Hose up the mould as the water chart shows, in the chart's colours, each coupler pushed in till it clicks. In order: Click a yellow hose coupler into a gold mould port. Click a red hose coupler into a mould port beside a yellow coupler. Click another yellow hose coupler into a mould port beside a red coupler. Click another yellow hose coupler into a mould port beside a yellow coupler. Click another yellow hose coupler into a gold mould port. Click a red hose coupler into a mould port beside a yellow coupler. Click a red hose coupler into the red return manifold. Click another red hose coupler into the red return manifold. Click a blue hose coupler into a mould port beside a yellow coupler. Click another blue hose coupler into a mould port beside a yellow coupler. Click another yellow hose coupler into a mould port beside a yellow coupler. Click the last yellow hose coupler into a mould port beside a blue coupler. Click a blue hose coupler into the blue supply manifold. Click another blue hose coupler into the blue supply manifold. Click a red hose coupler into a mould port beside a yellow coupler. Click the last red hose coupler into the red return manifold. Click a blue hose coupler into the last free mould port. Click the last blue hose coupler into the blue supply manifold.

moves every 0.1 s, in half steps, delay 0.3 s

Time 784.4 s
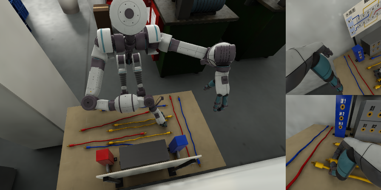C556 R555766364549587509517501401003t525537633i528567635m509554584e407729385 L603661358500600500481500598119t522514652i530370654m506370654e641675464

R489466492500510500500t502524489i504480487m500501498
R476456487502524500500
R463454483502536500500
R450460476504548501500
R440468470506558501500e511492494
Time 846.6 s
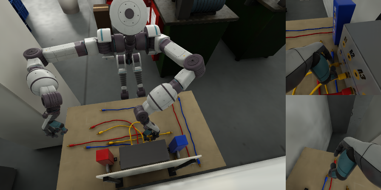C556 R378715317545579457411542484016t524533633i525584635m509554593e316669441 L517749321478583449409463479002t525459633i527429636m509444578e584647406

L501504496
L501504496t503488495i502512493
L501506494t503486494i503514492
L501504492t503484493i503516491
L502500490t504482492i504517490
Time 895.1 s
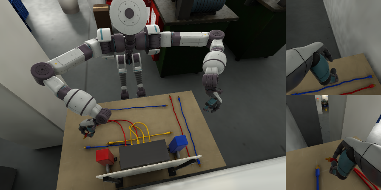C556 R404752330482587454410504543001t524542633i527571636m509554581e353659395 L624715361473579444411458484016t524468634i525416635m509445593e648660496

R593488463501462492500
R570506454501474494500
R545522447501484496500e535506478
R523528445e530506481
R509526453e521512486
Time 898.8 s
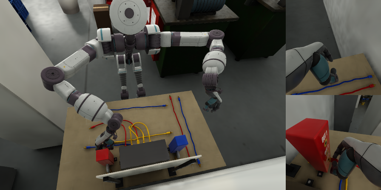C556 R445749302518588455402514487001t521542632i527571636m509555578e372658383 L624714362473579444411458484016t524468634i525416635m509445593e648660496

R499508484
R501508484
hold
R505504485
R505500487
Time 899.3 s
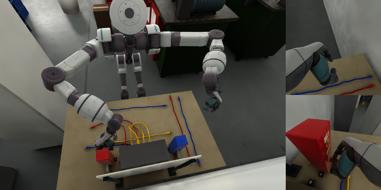C556 R445749301518587455402514487001t521542632i527571636m509555578e373658383 L624714362473578444411458484016t524468634i525416635m509445593e648660496

R502500490
R501502496
R500502500
R499502504
hold
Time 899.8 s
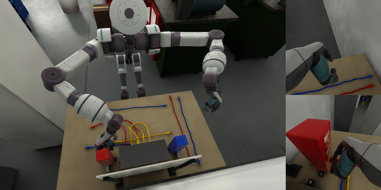C556 R445749301518587455402514487001t521542632i527571636m509555578e373658383 L624715362473579444411458484016t524468634i525416635m509445593e648660496

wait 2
Rt502510496i502490495
Rt499500500i500499500
Rt500499500i500501500
hold
Rt500499500i500501500
hold
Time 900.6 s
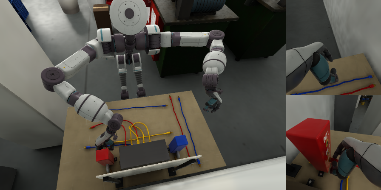C556 R445749302518587455402514487003t522541633i527572636m509555578e373658383 L624715361473579444411458484016t524468634i525416635m509445593e648660496

Rt500495500i499505499m500500501
Rt501491500i498511499m500499507
Rt502490502i499512499m500498509
Rt501496501i499506500m500499509
Rt501501500i500501500m500500507
Rm500501505
hold
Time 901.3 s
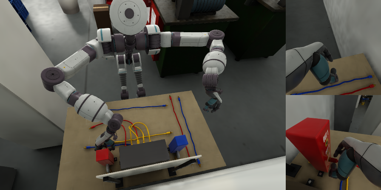C556 R445749302518588455402514487014t523533633i526581635m509554583e372658383 L624715361473579444411458484016t524468634i525416635m509445593e648660496

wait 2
Rm500500501
R500498502
R497492504
R496482511e493484507
R494472519
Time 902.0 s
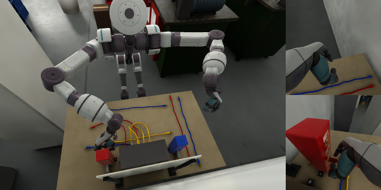C556 R445749302518588455402514487016t524533633i526584635m509554593e372658383 L624715361473579444411458484016t524468634i525416635m509445593e648660496

R491462535502502500500
R486452552500506500500
R481452570500514502500
R475454581500524502500e478474518
R469462586501538504500e490478510
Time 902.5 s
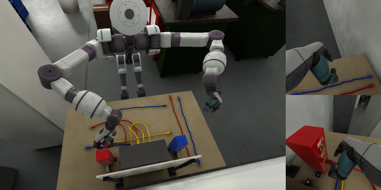C556 R444744306518588455402514488016t524533633i526584635m509554593e369654386 L624715361473579444411458484016t524468634i525416635m509445593e648661496

R468472583501550506500e506488499
R467486575500556508500e518492491
R469494565502558509500e531478488
R468498561502560509500e537462489
R466504561504560509500e536460491
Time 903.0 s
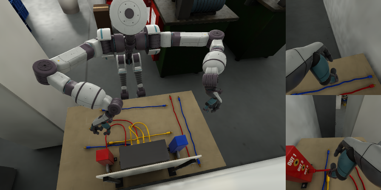C556 R435733328501587451402511518016t524533633i526584635m509554593e364649389 L624715361473579444411458484016t524468634i525416635m509445593e648660496

R466514561504560509500e524488490
R466530559505562507500e510518490
R467552557507558505500e502540488
R470568549507550505500e498544489
R476576540505540505500
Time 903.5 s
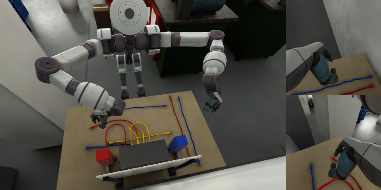C556 R426734344472587459423505564016t524533633i526584635m509554593e371643388 L624715361473579444411458484016t524468634i525416635m509445593e648660496

R484572530504528503500
R491554517502516500500
R497538507
R500522502
hold
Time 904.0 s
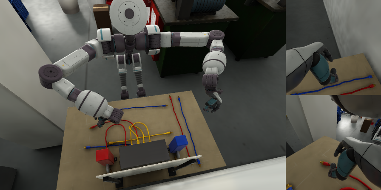C556 R419750355456586475450500587016t524533633i526584635m509554593e370654385 L624715361473579444411458484016t524468634i525416635m509445593e648661496

hold
hold
R493504497
R483510493
R468520486
R459526480500498500500e484508507
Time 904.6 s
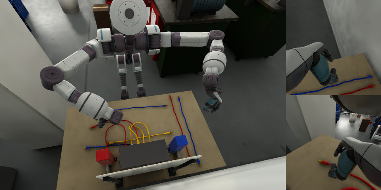C556 R419754356456587475451500587016t524533633i526584635m509554593e371657384 L624715361473579444411458484016t524468634i525416635m509445593e648661496

R459532482e489506506
R468532486e491510504
R481534492
R493532497
R498526498
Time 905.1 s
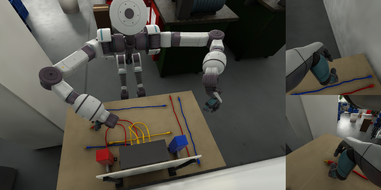C556 R411759352457587475451500587016t524533633i526584635m509554593e368659386 L624715361473579444411458484016t524468634i525416635m509445593e648660496

R500518500
hold
R500504502
hold
hold
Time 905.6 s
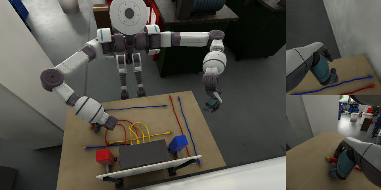C556 R409766351457587475451500587016t525533633i526584635m509554593e368662385 L624715361473579444411458484016t524468634i525416635m509445593e648660496

R500500500t499503500i500497500
R500496500t499505500i500495500
hold
Ri501495500
Ri500495500
Rt500501500
Rt500502500i500495500
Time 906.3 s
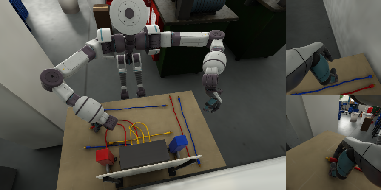C556 R409766351457587475451500587010t524536633i526579635m509554593e367662386 L624715361473579444411458484016t524468634i525416635m509445593e648660496

Rt500503500i500495500
Rt500504500i501495500
Rt500503499i500497499m500500499
R500500498t501510495i502491494m500500496
Rt502517491i503484490
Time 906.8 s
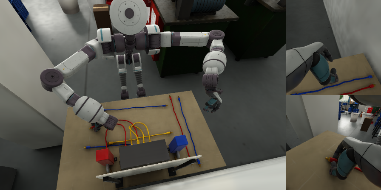C556 R409766351457587475451500587005t524539633i527573635m509554593e367662386 L624715361473579444411458484016t524468634i525416635m509445593e648660496

R500492500t503519490i504483489m500500496
R500482500500498500500t503519491i504481490m500500496
R505468497500496500500t503519491m500500496
R509458494500490500500m500500496
R519448483498478498500i504482489m500500496
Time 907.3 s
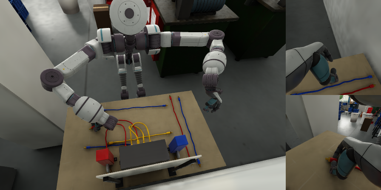C556 R409765351457587475451500587001t524541632i527571635m509555589e367662386 L624715361473579444411458484016t524468634i525416635m509445593e648660496

R532442473496466497500
R544442463497454495500m500500496e516456499
R553444457497444495500e516450501
R558444452497438493500e509452506
R558444450497438493500m500501498e500456510
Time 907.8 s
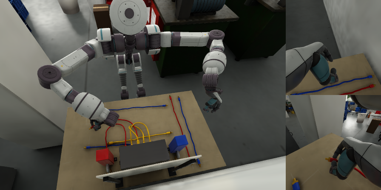C556 R413754347462587468438502579001t524541633i527571635m509555583e367656387 L624715361473579444411458484016t524468634i525416635m509445593e648660496

R556444450498438491500e497456514
R556446450498438491500e486464518
R555450447500440492500e482470519
R551458445500444492500e483480517
R544478441499454494500e492488509
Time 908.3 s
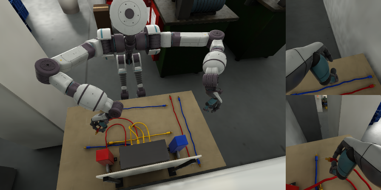C556 R428740334489588453407508537002t524541633i527571635m509556579e369644388 L624715361473579444411458484016t524468634i525416635m509445593e648660496

R534498439499468496500
R524516439499482496500
R515526444498492498500
R507526452
R505520464
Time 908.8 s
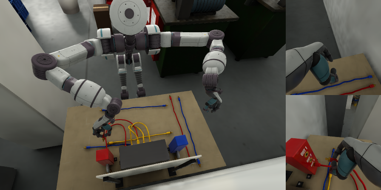C556 R441732320514588454401512495002t524541633i527571635m509556578e368639390 L624715361473579444411458484016t524468634i525416635m509445593e648661496

R503510476
R502504488500500498500
R501500494
hold
hold
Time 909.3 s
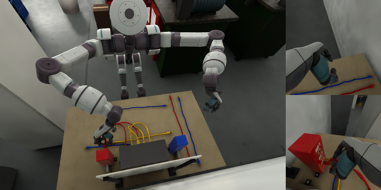C556 R444737309516588454401513491002t524541633i527571635m509556578e372643387 L624715361473579444411458484016t524468634i525416635m509445593e648661496

hold
R501500494496498499500
R500498488494496499500
R500498488
R500498488
R501502492e507498497
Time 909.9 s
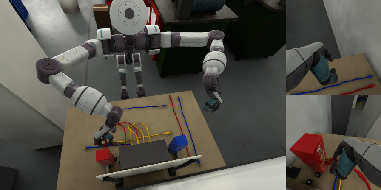C556 R444737308517587454401514490002t524541633i527571635m509556578e372644387 L624715361473579444411458484016t524468634i525416635m509445593e648661496

R501506496e507498497
R498506498
R496506497
R499502496
R501500494
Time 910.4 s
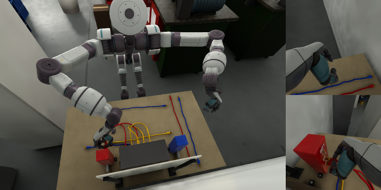C556 R445737305518586453402514489002t524541633i527571635m509556578e373643386 L624715361473579444411458484016t524468634i525416635m509445593e648660496

R501498492
hold
R501498494
hold
R501500496
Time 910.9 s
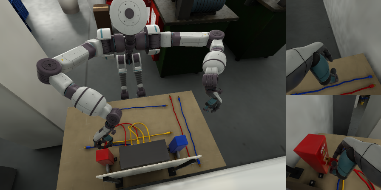C556 R445737305518586453402514489002t523541633i527571635m509556578e373644386 L624715361473579444411458484016t524468634i525416635m509445593e648660496

hold
R501500496
R502500490
R503500484
R504500480
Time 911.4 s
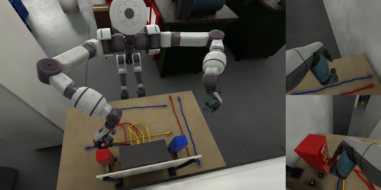C556 R445737304518586453402514489002t523541633i527571635m509556578e373644386 L624715361473579444411458484016t524468634i525416635m509445593e648660496

R504500480
R504498478
R506496477
R506498479
R504502480
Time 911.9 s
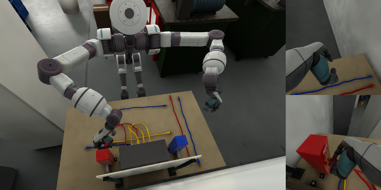C556 R445737303518586453402514489002t522542632i527571635m509556578e374644386 L624715362473579444411458484016t524468634i525416635m509445593e648660496

R501506484
R499508484
R501510484
R503508484
R505504485
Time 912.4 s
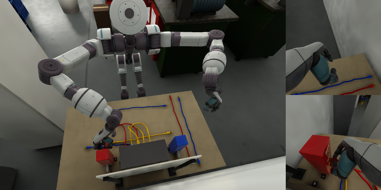C556 R445737301518586453402514489001t521542632i527571635m509556578e375644385 L624715362473579444411458484016t524468634i525416635m509445593e648660496

R505502485
R504502489
R501502494500500500500
R500504500
R500504502
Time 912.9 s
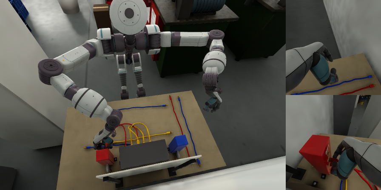C556 R445737301518586452402514489001t521542632i527571635m509556578e375644385 L624714362473578444411458484016t524468634i525416635m509445593e648660496

R500502502
hold
hold
Rt502510496i502490495
Rt499500500i500499500
Rt500499500i500501500
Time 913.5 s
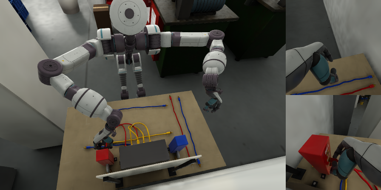C556 R445737302518586452402514489002t522541632i527571635m509556578e374644385 L624715361473579444411458484016t524468634i525416635m509445593e648660496

hold
Rt501500500i500501500
Rt500499500i500501500
R500502500t500495500i499505500m500500501
Rt501490502i498512499m500499506
Rt502491500i499511499m500498509
Rt501496500i499506500m500498509
Rt501501499m500500507
Rt501503500m500501505
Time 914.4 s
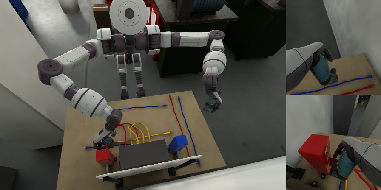C556 R445737302518586452402514489012t522534633i526578635m509555580e374645385 L624715361473579444411458484016t524468634i525416635m509445593e648660496

hold
Rm500500502
hold
hold
hold
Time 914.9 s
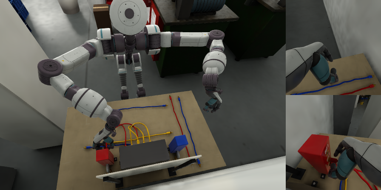C556 R445737302518586452402514489017t524533633i525584635m509554592e374645385 L624715361473579444411458484016t524468634i525416635m509445593e648660496

hold
R500498502 L493502503500498498500
R499492504 L482506509501492496500
R496482511e495486507 L460514519503480494500
R494470523e487476514 L438522529504468491500
R487458536e465488522 L413530538507456487500
R477450547e443504530 L395536547509448485500
R455448546501500496500e427504543 L385540549513444486500
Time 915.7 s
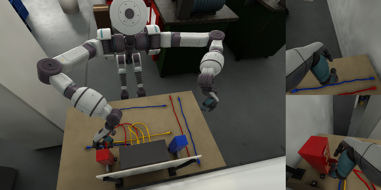C556 R445735303518586452402514489016t524533633i525584635m509554593e374643386 L619717364481580443412460475016t524468634i525416635m509445593e648660494

R433452542501498492500 L382542551515442487500
R409462531502498488500 L385540549516442489500e433472349
R386474519503496486500 L385542549518442489500e420460351
R370480508503496484500 L385540547520442492500e405446356
R365484505501496482500e384554608 L385540547520440494500e405466370
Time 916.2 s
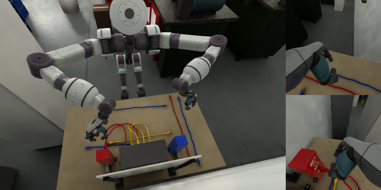C556 R434722314521586453402517488016t524533633i525584635m509554593e359642395 L594727377515584449430473434016t524468634i525416635m509445593e641654468

R365486505502498480500e394572610 L387542548521440496500e417500389
R365488505503498482500e408568611 L387546550520442500500e428528405
R375486505501496484500e428552600 L396548545518446501500e441538426
R389486505501496486500 L407552539516450503500e452544440
R414488504500498488500 L427552531513460505500e469544460
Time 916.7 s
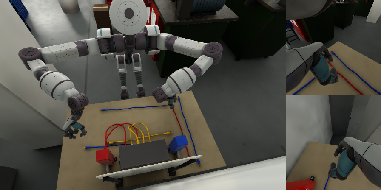C556 R402717317535582455406532486016t524533633i525584635m509554593e330652421 L565738391540589477471488405016t524468634i525416635m509445593e619647435

R440492503501498492500e476532542 L451554521509472506500e479540470
R467500502e488528522 L473548513507484505500e488536486
R486498499 L489536504
L498522502
hold
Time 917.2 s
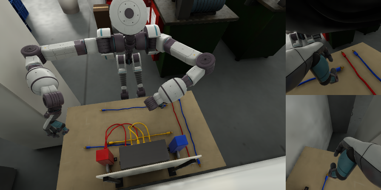C556 R379715318545579458411542484016t524533633i525584635m509554593e317663441 L547751400543590501505499400016t524468634i525416635m509445593e608656420

L500502500
hold
hold
hold
L508508501499500496500
L518516503500500492500
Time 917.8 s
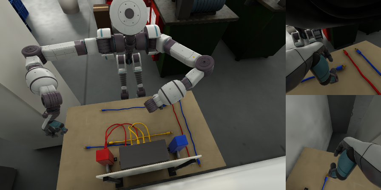C556 R378714318545579457411542484016t524533633i525584635m509554593e316664442 L546755400541591503506500400016t524468634i525416635m509445593e607660419

L526530505500500488500
L529540506501498486500
L524546504
L514540501501500494500
L504530501
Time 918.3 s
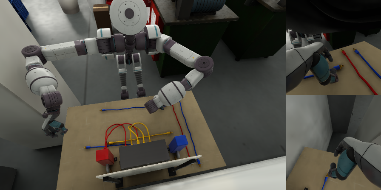C556 R378714318545579457411542484016t524533633i525584635m509554593e316664442 L550759401547588503507500400016t524468634i525416635m509445593e607661419

L500520502
L500510500
hold
L502508500
hold
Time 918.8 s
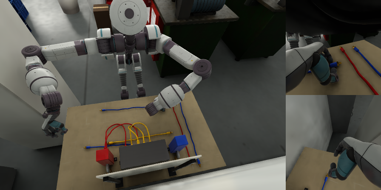C556 R378714317545579457411542484016t524533633i525584635m509554593e316664442 L552766401550586504507500400016t525467633i525416635m509445593e606666417

Lt498499500i500501500
L502502500t499495500i501504500
L502498500
Li500504500
L500498500i500504500
Lt499499500i500504500
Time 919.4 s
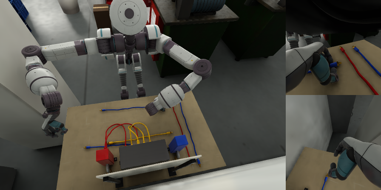C556 R378715318545579457411542484016t524533633i525584635m509554593e316664442 L552767402550586503507500400013t525465633i526419635m509445593e606666417

Lt499498500i500504500
Lt500497500i501504500
Lt500497500i500504500
Lt500496500i500504500
Lt500497499i500503499
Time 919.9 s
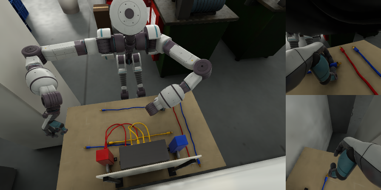C556 R378714318545579457411542484016t524533633i525584635m509554593e316664442 L552766402550586504507500400006t524462633i527425635m509445593e606666417

Lt501490495i502509495m500500497
L500498500t502483491i503516490m500501496
L500492500t503482490i504517489m500500496e498488500
L500484500t503481491i504518490m500500496
L508470500498502500500m500500496
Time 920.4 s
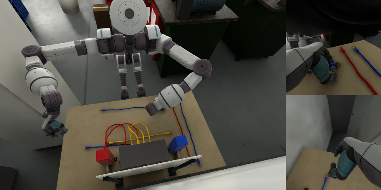C556 R378714318545579457411542484016t524533633i525584635m509554593e316664442 L552766402550586504507500400001t524458632i527428635m509445591e606666417

L520458504498506500500m500500496
L544446504496514501500m500500496
L568440507496522501500
L596442510494532501500m500500496
L610446511491538502500e574454593
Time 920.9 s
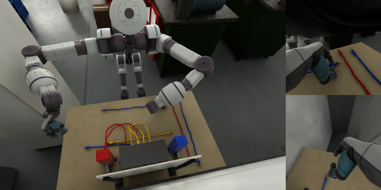C556 R378715317545579458411542484016t524533633i525584635m509554593e316664442 L554760402550586502505499400000t524458632i527428635m509446585e608662419

L604454501489540502500e568456594
L578460488489542502500m500499498
L533472466489542502500
L488482443491542504500
L448492421491544504500
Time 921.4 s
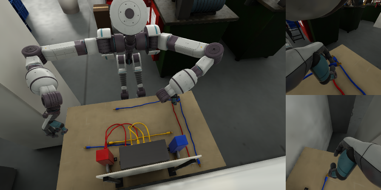C556 R379714318545579457411542484016t524533633i525584635m509554593e316664442 L579746402545587479474490404001t524458632i527428635m509445580e624651439

L420496407491544504500e447484435
L407498401491544506500e440482430
L405498401490542508500e443488436
L406498403492542511500e449494446
L406500403492544511500e450496450
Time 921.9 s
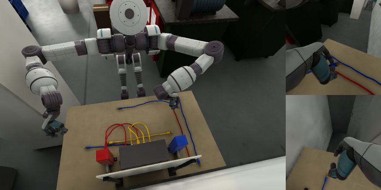C556 R378714318544579457411542484016t524533633i525584635m509554593e316665442 L572742386531586459444482419001t524458632i527428635m509444579e622647438

L405500401492544511500e454496455
L405500399493544513500e457502459
L411502400495542513500e456508461
L419506403496538511500e464508467
L438516411496532509500e467516469
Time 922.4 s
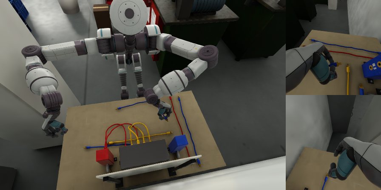C556 R378714318544579457411542484016t524533633i525584635m509554593e316664441 L545741358504584446419471449001t524458632i527428635m509444579e608644424

L457524415497524507500e471522472
L480530425497514506500
L496534436
L503526450
L505520464
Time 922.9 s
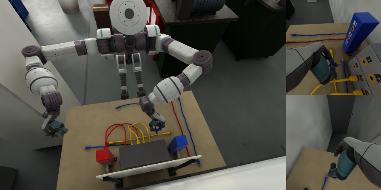C556 R378715318545579457411542484016t524533633i525584635m509554593e316664441 L528745335483583447411464473001t524458632i527428635m509444579e598647415

L503510476
L501504486
hold
hold
hold
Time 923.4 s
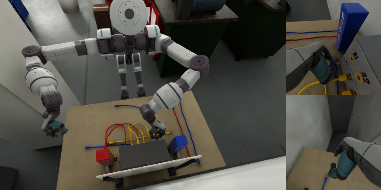C556 R378715317545579457411542484016t524533633i525584635m509554593e316665441 L529750325481582446411463475001t524458632i527428635m509444579e594653411

hold
hold
hold
hold
hold
